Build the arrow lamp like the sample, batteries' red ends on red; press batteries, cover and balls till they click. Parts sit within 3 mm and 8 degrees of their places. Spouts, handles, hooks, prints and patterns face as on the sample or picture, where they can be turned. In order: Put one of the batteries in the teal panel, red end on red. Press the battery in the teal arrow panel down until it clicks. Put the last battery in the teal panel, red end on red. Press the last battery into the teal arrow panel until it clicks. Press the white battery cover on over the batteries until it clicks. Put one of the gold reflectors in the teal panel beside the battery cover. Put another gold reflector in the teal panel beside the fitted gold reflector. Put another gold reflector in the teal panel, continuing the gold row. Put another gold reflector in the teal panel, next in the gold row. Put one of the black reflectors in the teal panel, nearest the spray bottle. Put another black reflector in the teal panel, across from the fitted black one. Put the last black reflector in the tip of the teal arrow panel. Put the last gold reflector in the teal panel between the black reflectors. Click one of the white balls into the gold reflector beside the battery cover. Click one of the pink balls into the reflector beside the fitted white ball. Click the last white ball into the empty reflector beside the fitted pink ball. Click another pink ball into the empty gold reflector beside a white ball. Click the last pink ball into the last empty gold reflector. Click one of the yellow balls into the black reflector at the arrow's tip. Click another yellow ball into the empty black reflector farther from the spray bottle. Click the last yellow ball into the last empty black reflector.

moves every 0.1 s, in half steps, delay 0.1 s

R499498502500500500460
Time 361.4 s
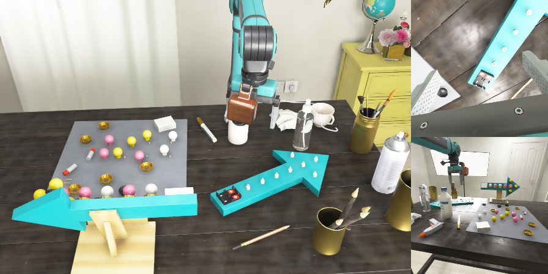C537 R529662479500600500595500467110

R492498502500500500460
R480500503500500500460
R457504503500502500460
R431510503500504500470
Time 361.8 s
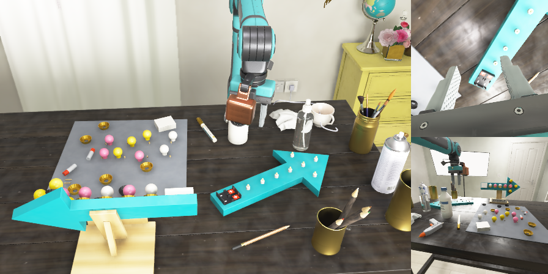C537 R527662479500600500594500467034

R402514503
R377520505500506500500
R361522505
R351524505498506500500
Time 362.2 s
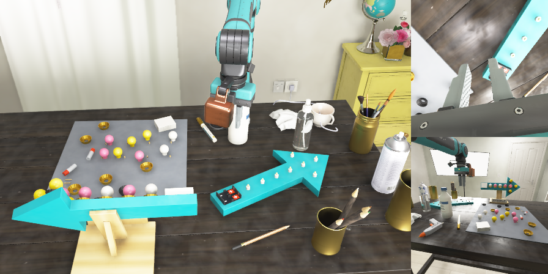C537 R510665479500600500594500465025

R346526504498506500500
R346526504
R344528505500506502500
R346528504500506502500
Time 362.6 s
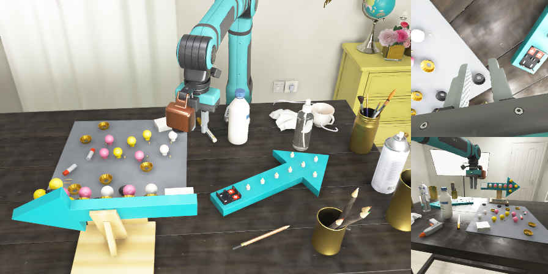C537 R487669479501600500593499462025

R346530504500506502500
R346530503500506502500
R346530503
R346530504500506502500
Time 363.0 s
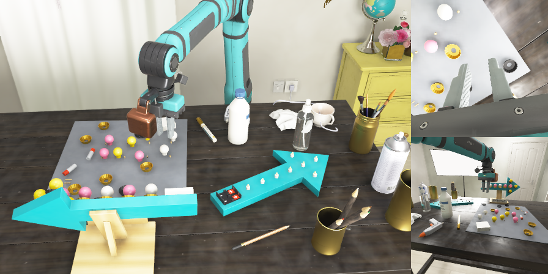C537 R463674480500600500591500459025

R348534504
R348534504500506500500
R350534503
R350534503500506502500
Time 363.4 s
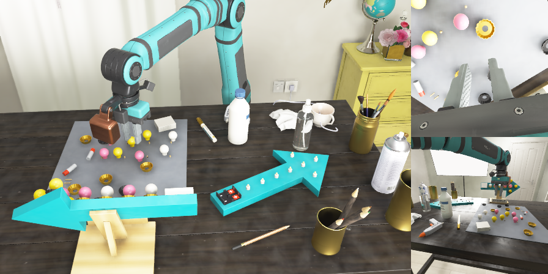C537 R439680480501600500590499457025

R350534503499506502500
R350536503499506502500
R350540503
R353542505500506502500
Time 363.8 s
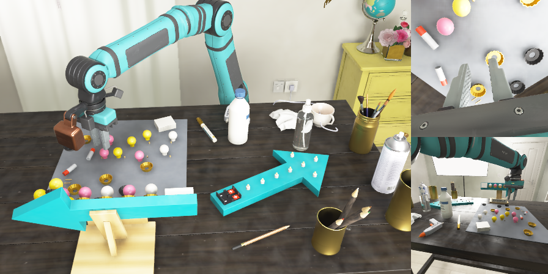C537 R416685480501600500589499454025

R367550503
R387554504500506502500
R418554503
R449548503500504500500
